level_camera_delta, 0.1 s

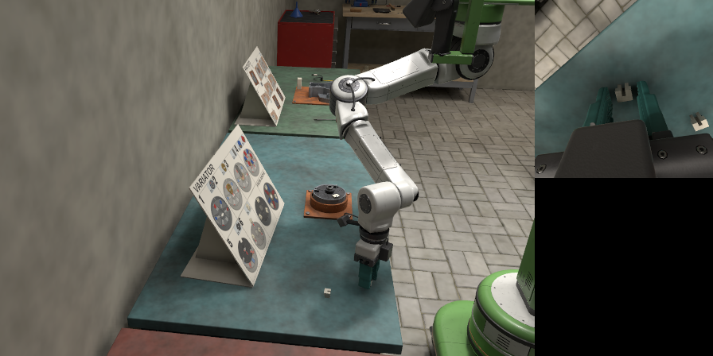R 257 776 970, 0 100 0, -56 0 -83, 32. Base. Camera 799, 0 46 89, 100 -1 0

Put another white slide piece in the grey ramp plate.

R500500500500500500468 B500500500
